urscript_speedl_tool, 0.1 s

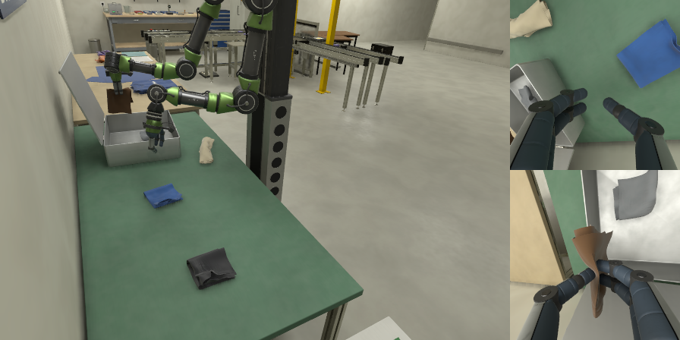R -719 542 1696, -13 94 32, 34 34 -87, 0, tips 0 -8 142, 12 9 145, -12 10 145. L -394 620 1211, -10 94 32, -14 31 -94, 23, tips 0 20 146, 12 -19 147, -12 -19 147. Base. Camera 817, 2 51 86, 100 -4 0

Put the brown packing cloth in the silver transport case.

speedl(in_tool([0.000, 0.000, 0.000, 0.00, 0.00, 0.00]), a=5) # right
rq_move(255) # right
set_thumb([0.000, 0.000, 0.000]) # right
set_index([0.000, 0.000, 0.000]) # right
set_middle([0.000, 0.000, 0.000]) # right
speedl(in_tool([0.000, 0.000, 0.000, 0.00, 0.00, 0.00]), a=5) # left
rq_move(210) # left
set_thumb([0.000, 0.000, 0.000]) # left
set_index([0.000, 0.000, 0.000]) # left
set_middle([0.000, 0.000, 0.000]) # left
set_base([0.000, 0.000, 0.00])
